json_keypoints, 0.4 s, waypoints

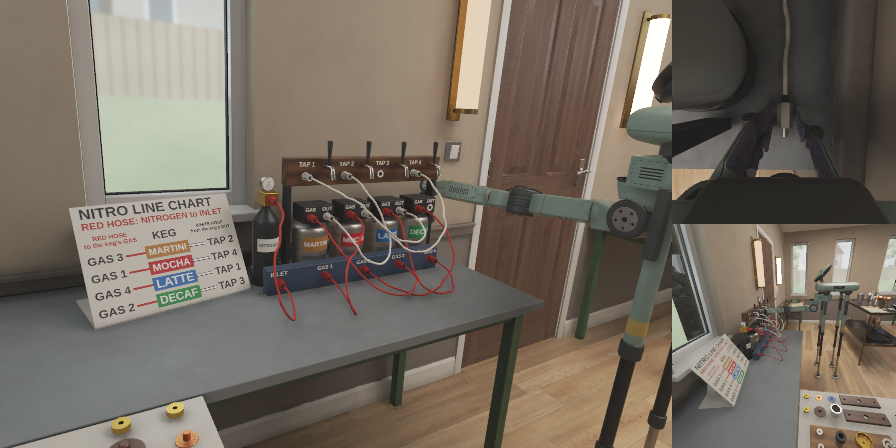R 926 221 765, -1 37 -93, 100 1 -1, 29. Base. Camera -381 1320 1271, 84 -49 -25, -49 -87 5
{"arm": {"points": [927.0, 175.8, 876.4, 901.3, 220.5, 765.3, 950.7, 220.9, 765.0]}, "base": [0.0, 0.0, 0.000]}

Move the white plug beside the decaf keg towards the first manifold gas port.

{"arm": {"points": [927.2, 177.1, 874.4, 916.3, 222.0, 763.2, 936.7, 222.1, 763.1]}, "base": [0.1, -0.1, 0.000]}
